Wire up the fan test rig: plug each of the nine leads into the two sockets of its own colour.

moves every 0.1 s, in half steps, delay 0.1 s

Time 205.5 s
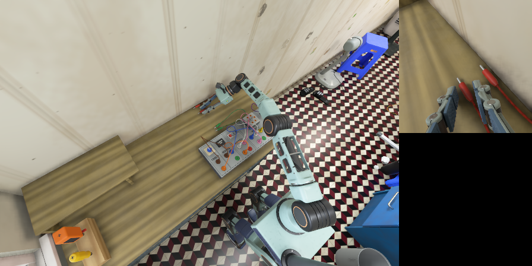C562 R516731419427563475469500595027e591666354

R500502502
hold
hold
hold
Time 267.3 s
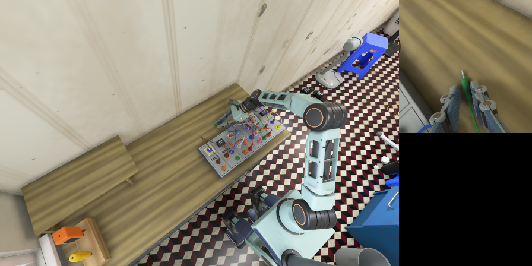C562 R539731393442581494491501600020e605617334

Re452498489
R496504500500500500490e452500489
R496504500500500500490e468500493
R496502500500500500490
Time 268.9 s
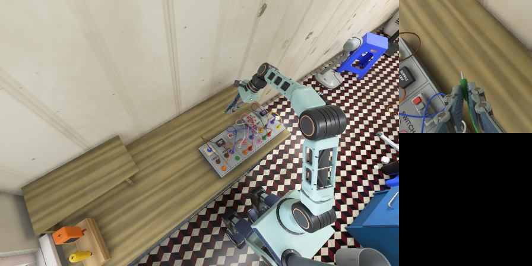C562 R550699400459591493477497597011e593608322

R554400510505482478500
R558402506507482478500
R562404500509482480500
R566404496509482480500
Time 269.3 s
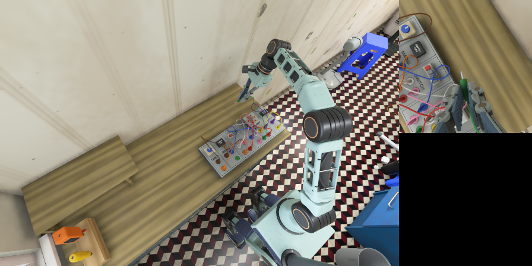C562 R561679402474596494465496594011e594606319

R570408494509482478500
R570410490509482478500
R563418480511484482500
R553426472512484484500
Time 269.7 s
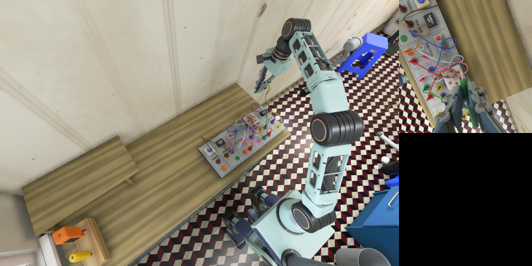C562 R578656400491600501450495586011e596602315

R529448459510488486500
R505470450510490486500
R480492437510488486500
R460510427512486486500
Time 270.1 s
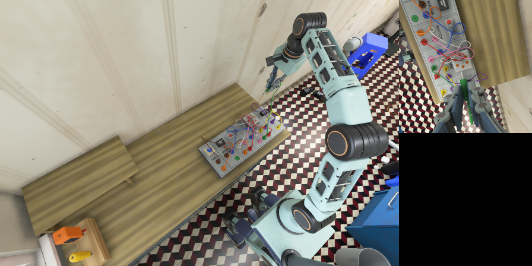C562 R582646391501600509442493581011e598595302

R446530421516486484500
R440542420517486482500
R438550420519484481500
R440558422519484481500
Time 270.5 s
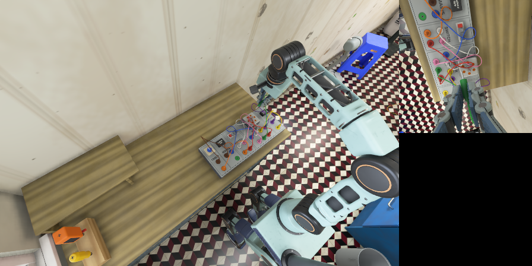C562 R570653373513597523432492573011e603588282

R446566425521484481500
R448576429521484479500
R452580433521484479500
R458582437523484479500
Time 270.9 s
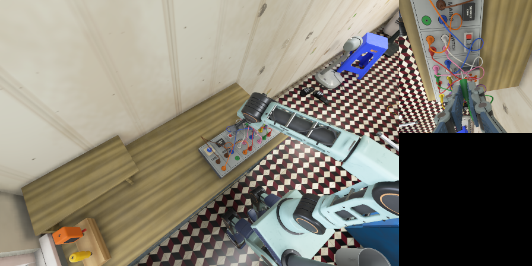C562 R560666358522589539423491564011e608587272

R466584433525486479500
R476584429523486479500
R494582430523488479500
R510582436523488479500
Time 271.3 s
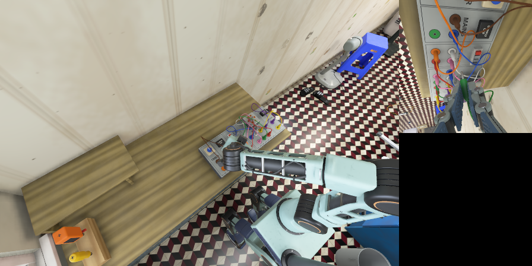C562 R553687341531573560414494551011e602588272

R513588452519490481500
R511592472516494484500
R508580496508498490500
R508558510
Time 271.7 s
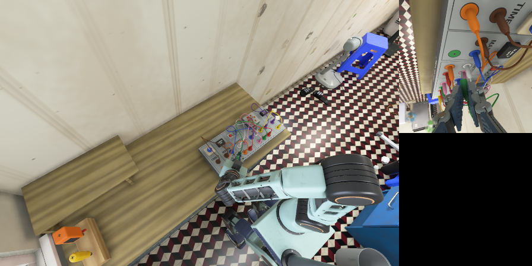C562 R555704332535559572411499545011e583592277

R508530512498500500500
hold
R500500500500500502500
hold
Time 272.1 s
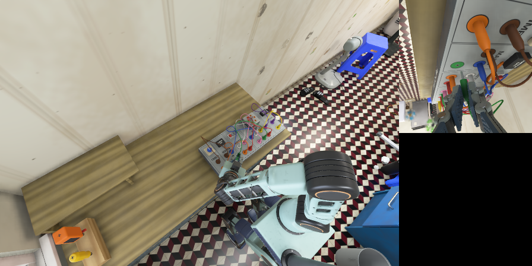C562 R557712334536558573410500545011e576595280

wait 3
R502502500
R504506498
R506508496
R504508496
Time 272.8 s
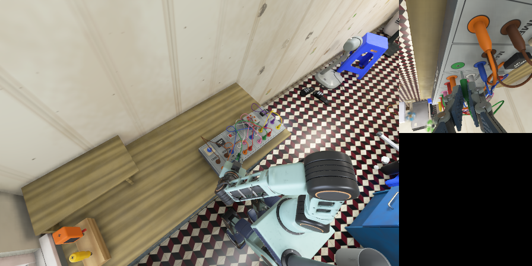C562 R557713334536558573411499545011e576596280

R502510498
R500512500
R500512500
R500510500
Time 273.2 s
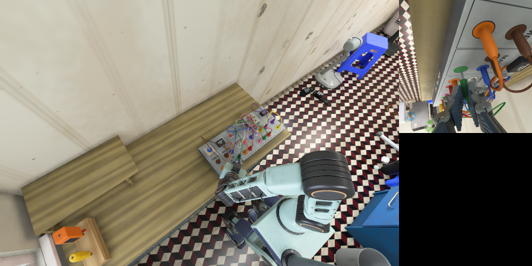C562 R558715333536558573411499545011e574596280

R500510500
R500510500
R500510500
R500512500
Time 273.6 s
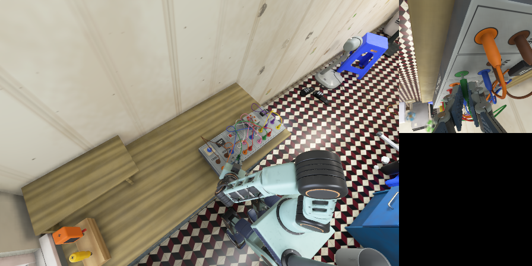C562 R558717333536558573411499545011e572598281

R500512500
R498512500
R498514500
R498516500
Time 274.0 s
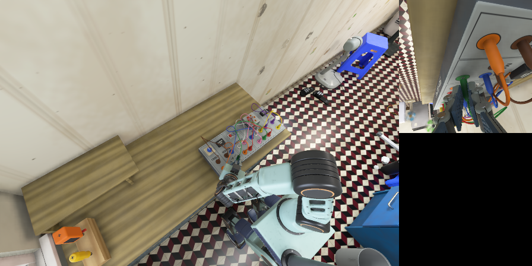C562 R558719333536558573411499545011e569599281

R498514498
R498518498
R498522498
R498500500498500500500
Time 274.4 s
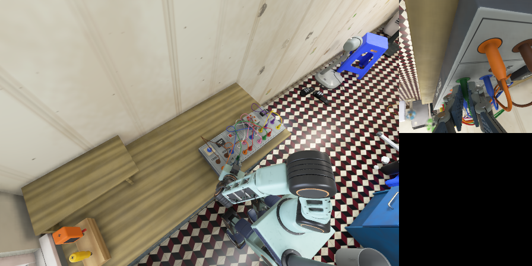C562 R558720333537556574411499545011e567600282

hold
hold
hold
hold
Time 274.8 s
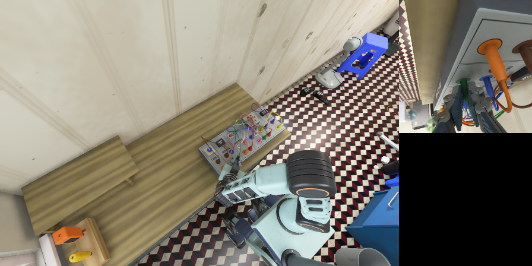C562 R558720333537557573411499545011e568600281

hold
R498500498498498500510
R498500496498498502509
hold
hold
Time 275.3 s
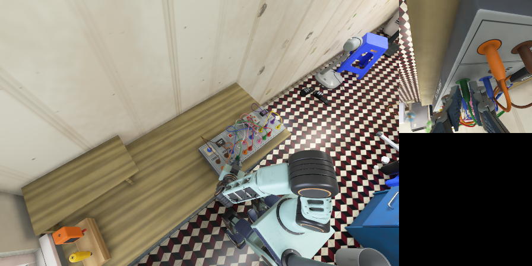C562 R557720333535558573410499544020e569599281

hold
Re500500512
Re503502524
R502500502e505504530
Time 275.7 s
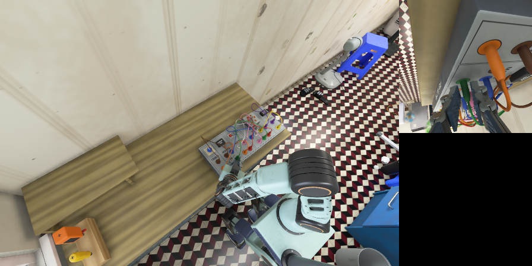C562 R557720333535558573410499544020e569599282

Re507506532
Re507506532
R494486488
R485462470
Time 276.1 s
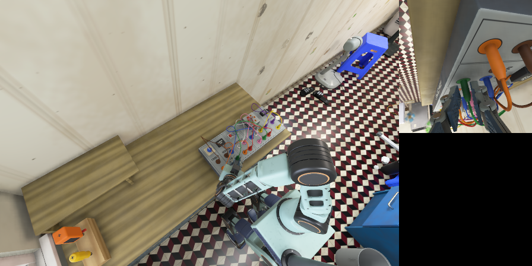C562 R557720333536558573410499544020e570600289

R481432463
R485410468
R487398482
R490392494500502498500
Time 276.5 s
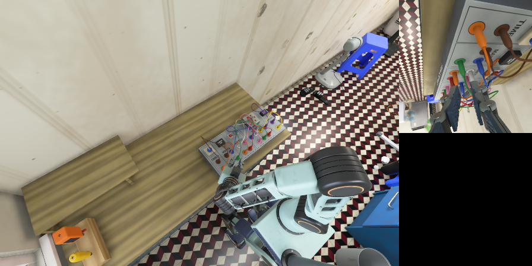C562 R554704326535558573410499544020e580594281

R488396504
R486400508
R488414508
R490432506
